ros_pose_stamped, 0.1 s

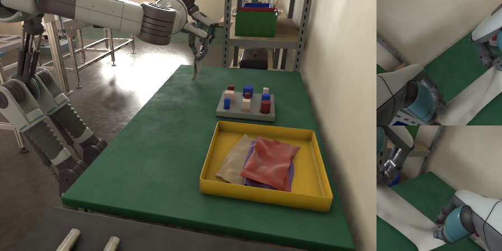R 559 383 925, 4 1 -100, 99 14 4, 0, tips 22 50 154, 31 67 156, 5 61 155. L 560 576 947, 5 -1 -100, -99 13 -5, 0, tips 22 -46 153, 30 -59 154, 5 -55 152. Base. Camera 840 -1033 1303, -20 86 -47, 97 23 0
right_pose: {position: {x: 0.5592, y: 0.3832, z: 0.9254}, orientation: {x: 0.656, y: 0.754, z: 0.017, w: 0.015}}
right_gripper: {position: 0.0000}
right_thumb: {thumb_x: 0.0225, thumb_y: 0.0496, thumb_z: 0.1538}
right_index: {index_x: 0.0309, index_y: 0.0675, index_z: 0.1558}
right_middle: {middle_x: 0.0053, middle_y: 0.0605, middle_z: 0.1546}
left_pose: {position: {x: 0.5600, y: 0.5761, z: 0.9470}, orientation: {x: -0.660, y: 0.751, z: -0.022, w: 0.015}}
left_gripper: {position: 0.0000}
left_thumb: {thumb_x: 0.0215, thumb_y: -0.0455, thumb_z: 0.1526}
left_index: {index_x: 0.0302, index_y: -0.0590, index_z: 0.1538}
left_middle: {middle_x: 0.0049, middle_y: -0.0550, middle_z: 0.1518}
base: {forward: 0.0000, left: 0.0000, turn_left: 0.000}

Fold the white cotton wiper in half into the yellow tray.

right_pose: {position: {x: 0.5590, y: 0.3820, z: 0.9270}, orientation: {x: 0.657, y: 0.754, z: 0.014, w: 0.016}}
right_thumb: {thumb_x: 0.0242, thumb_y: 0.0761, thumb_z: 0.1431}
right_index: {index_x: 0.0289, index_y: 0.0486, index_z: 0.1476}
right_middle: {middle_x: 0.0064, middle_y: 0.0525, middle_z: 0.1502}
left_pose: {position: {x: 0.5600, y: 0.5774, z: 0.9478}, orientation: {x: -0.659, y: 0.751, z: -0.021, w: 0.017}}
left_thumb: {thumb_x: 0.0260, thumb_y: -0.0804, thumb_z: 0.1368}
left_index: {index_x: 0.0278, index_y: -0.0355, index_z: 0.1418}
left_middle: {middle_x: 0.0070, middle_y: -0.0486, middle_z: 0.1476}
